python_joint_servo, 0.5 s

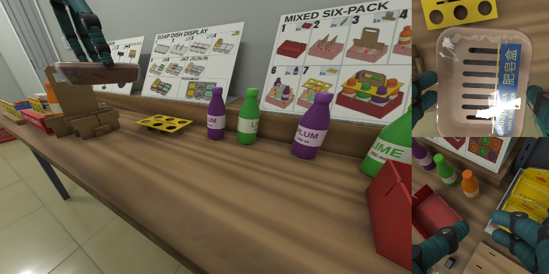R joints 8 96 45 113 -70 83 -92, 434 -369 291, 46 32 -83, 57 -82 0, 23, tips 0 -20 145, 12 19 146, -12 20 146. L joints 79 127 -53 131 -66 73 -71, 343 394 192, 17 -4 -99, -20 -98 0, 95, tips 0 58 146, 12 -53 147, -12 -54 147. Torso joints 429. Base. Head 30 26. Camera 182 47 174, 77 45 -44, 51 -86 0
right.servo_j([0.139, 1.669, 0.777, 1.972, -1.224, 1.443, -1.612])
right.gripper.move(0.023)
right.move_thumb(0.000, -0.020, 0.145)
right.move_index(0.012, 0.019, 0.146)
right.move_middle(-0.012, 0.020, 0.146)
left.servo_j([1.384, 2.212, -0.923, 2.288, -1.153, 1.266, -1.241])
left.gripper.move(0.095)
left.move_thumb(0.000, 0.058, 0.146)
left.move_index(0.012, -0.053, 0.147)
left.move_middle(-0.012, -0.054, 0.147)
torso.move(0.429)
base.move(0.000, 0.000, 0.000)
head.move(0.531, 0.455)

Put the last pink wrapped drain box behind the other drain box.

right.move_thumb(0.000, -0.021, 0.145)
right.move_index(0.012, 0.020, 0.146)
left.servo_j([1.385, 2.213, -0.923, 2.288, -1.153, 1.265, -1.242])
left.gripper.move(0.080)
left.move_thumb(0.000, 0.039, 0.146)
left.move_index(0.012, -0.039, 0.147)
left.move_middle(-0.012, -0.038, 0.147)
base.move(0.010, -0.050, 0.002)
